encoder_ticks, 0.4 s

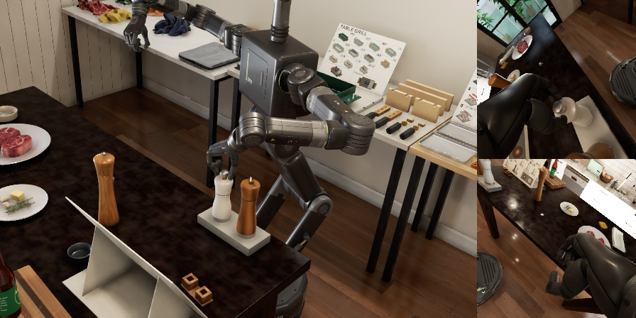R joints 86 86 -64 96 120 -84 -20, 372 -399 302, -16 19 -97, 76 64 0, 15, tips 17 26 107, 18 68 107, 6 44 74, -10 40 66, -21 39 60. L joints 67 88 -61 106 120 -73 -53, 357 377 199, -1 0 -100, -38 93 1, 32, tips 15 -23 125, 24 -70 126, 7 -70 125, -10 -40 66, -21 -39 60. Torso joints 385. Base. Camera 941 1566 1056, -40 -76 -52, -90 43 7
3032,3021,1318,3140,3419,1092,1818,15,17,26,107,18,68,107,6,44,74,-10,40,66,-21,39,60,2811,3051,1352,3252,3410,1220,1443,32,15,-23,125,24,-70,126,7,-70,125,-10,-40,66,-21,-39,60,385,0,0,2048

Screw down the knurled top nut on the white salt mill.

3032,3021,1318,3140,3418,1092,1818,15,17,26,107,18,68,107,6,44,74,-10,40,66,-21,39,59,2777,3147,1357,3404,3221,1415,1884,32,15,-23,125,24,-70,126,7,-70,125,-10,-40,66,-22,-39,60,385,0,0,2048
